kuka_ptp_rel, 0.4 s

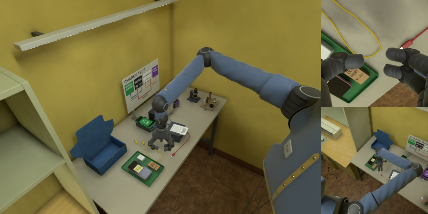R joints 95 47 -110 111 -72 -5 -41, 708 -275 82, 4 0 -100, -97 -24 -4, 32, tips 0 -28 159, 15 27 160, -15 26 160. Torso joints 738. Base. Camera 502 498 1047, 19 -76 -62, -98 -21 -4

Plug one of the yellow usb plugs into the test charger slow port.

PTP_REL {A1 3.69, A2 2.03, A3 -1.77, A4 -3.47, A5 3.80, A6 -1.90, A7 -29.46}
GRIP(32.2)
SET_torso({t1 -2.2})
